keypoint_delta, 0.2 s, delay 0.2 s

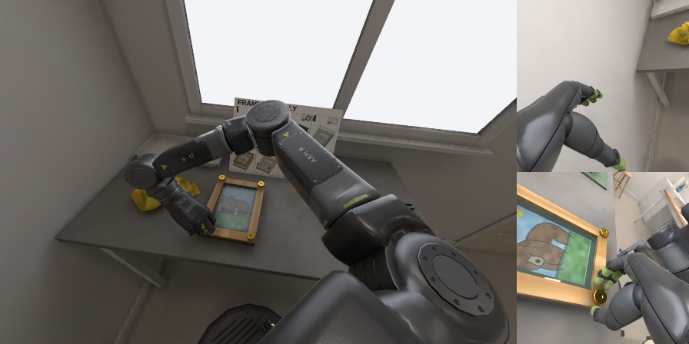R -143 494 256, 0 100 0, 90 0 -44, 32, tips 12 21 124, 27 67 125, 6 69 125, -10 42 59, -22 41 53. L -480 194 -114, 0 100 0, 59 0 -81, 96, tips 15 12 123, 21 -106 124, 4 -106 125, -13 -107 122, -28 -104 102. Base. Head -36 41. Camera 542, 4 71 71, 100 -6 0

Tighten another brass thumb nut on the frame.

R499501499501499489500499511t502502500i497503500m500501501r501498507l501498506 L500500500500500500500500500 B500500500
